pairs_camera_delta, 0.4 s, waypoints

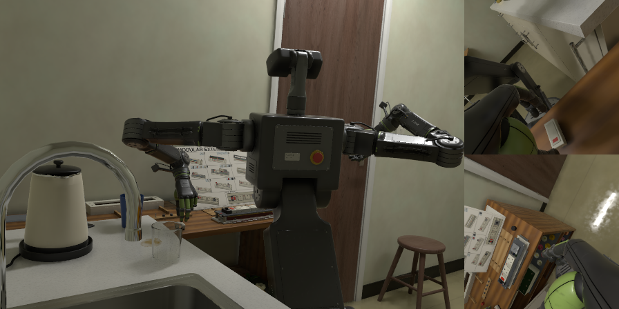R 478 -42 1828, -97 24 -4, 15 73 67, 96, tips 15 -12 123, 21 106 124, 4 106 125, -13 107 122, -28 104 102. L -193 232 1726, -6 99 14, -37 -15 92, 56, tips 15 -11 124, 24 -82 125, 6 -83 125, -10 -40 66, -22 -39 59. Base. Camera 534, 6 -99 -14

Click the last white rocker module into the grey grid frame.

R: position x=+0 y=+0 z=-1 thumb thumb_x=+0 thumb_y=+0 thumb_z=+0 index index_x=+0 index_y=+0 index_z=+0 middle middle_x=+0 middle_y=+0 middle_z=+0 ring ring_x=+0 ring_y=+0 ring_z=+0 little little_x=+0 little_y=+0 little_z=+0 | L: position x=-2 y=+26 z=+4 rotation rx=+0.0 ry=+0.0 rz=+0.1 grip=+1 thumb thumb_x=+0 thumb_y=+0 thumb_z=+0 index index_x=+0 index_y=+0 index_z=+0 middle middle_x=+0 middle_y=+0 middle_z=+0 ring ring_x=+0 ring_y=-1 ring_z=-1 little little_x=+0 little_y=+0 little_z=+0 | base forward=+0 left=+0 turn_left=+0.0
